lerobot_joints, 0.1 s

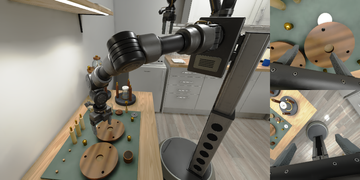R joints 158 3 -124 111 -35 54 -155, 385 -38 1327, 0 0 -100, 0 -100 0, 110. L joints 82 70 -122 82 -50 2 -76, 400 603 851, 0 0 -100, 0 -100 0, 89. Torso joints 837. Base. Camera -37 895 1361, 53 -71 -47, -79 -61 3
{"right_j1.pos": 158.2, "right_j2.pos": 3.3, "right_j3.pos": -123.7, "right_j4.pos": 111.1, "right_j5.pos": -34.9, "right_j6.pos": 53.8, "right_j7.pos": -155.5, "right_grip.pos": 100, "left_j1.pos": 81.9, "left_j2.pos": 70.3, "left_j3.pos": -122.4, "left_j4.pos": 82.5, "left_j5.pos": -49.9, "left_j6.pos": 2.3, "left_j7.pos": -76.1, "left_grip.pos": 81, "t1.pos": 837.1, "forward.pos": 0.0, "left.pos": 0.0, "turn_left.pos": 0.0}

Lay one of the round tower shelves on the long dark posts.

{"right_j1.pos": 158.1, "right_j2.pos": 3.3, "right_j3.pos": -123.8, "right_j4.pos": 111.0, "right_j5.pos": -34.9, "right_j6.pos": 53.8, "right_j7.pos": -155.6, "right_grip.pos": 100, "left_j1.pos": 79.4, "left_j2.pos": 68.9, "left_j3.pos": -122.5, "left_j4.pos": 80.5, "left_j5.pos": -47.5, "left_j6.pos": 2.8, "left_j7.pos": -76.1, "left_grip.pos": 81, "t1.pos": 837.1, "forward.pos": 0.0, "left.pos": 0.0, "turn_left.pos": 0.0}
